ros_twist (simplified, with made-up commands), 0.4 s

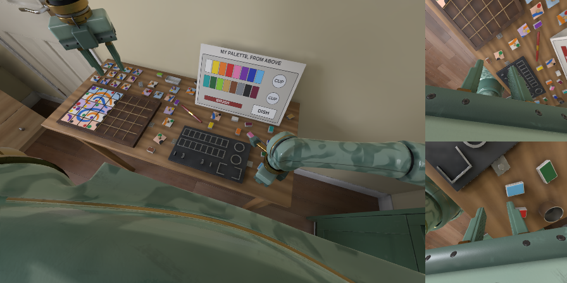R 317 -100 41, 1 -1 -100, 93 -37 1, 37. L 391 411 297, -1 0 -100, 65 -76 0, 44. Base. Camera 117 20 584, 44 15 -88, 31 -95 0

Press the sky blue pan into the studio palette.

right_twist: {linear: {x: 0.101, y: 0.002, z: 0.000}, angular: {x: 0.00, y: 0.00, z: 0.02}}
right_gripper: {position: 0.037}
left_twist: {linear: {x: 0.000, y: 0.000, z: 0.000}, angular: {x: 0.00, y: 0.00, z: 0.00}}
left_gripper: {position: 0.044}
cmd_vel: {linear: {x: 0.000, y: 0.000}, angular: {z: 0.000}}
